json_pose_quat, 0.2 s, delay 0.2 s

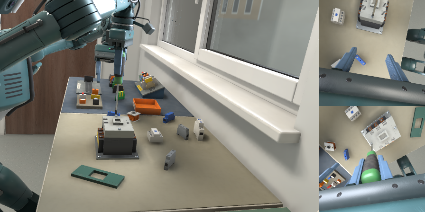R 411 14 240, 0 0 -100, -28 -96 0, 29. L 386 143 175, 3 -46 -89, -100 -8 1, 68. Base. Camera 377 -850 402, 19 94 -29, 98 -16 12
{"right": {"position": [0.411, 0.014, 0.240], "rotation": [0.002, -0.990, 0.140, 0.000], "gripper": 0.029}, "left": {"position": [0.386, 0.143, 0.175], "rotation": [0.164, 0.715, -0.657, 0.173], "gripper": 0.068}, "base": [0.000, 0.000, 0.000]}

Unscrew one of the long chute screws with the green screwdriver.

{"right": {"position": [0.411, 0.015, 0.242], "rotation": [-0.001, -0.824, 0.567, 0.001], "gripper": 0.000}, "left": {"position": [0.385, 0.144, 0.175]}}
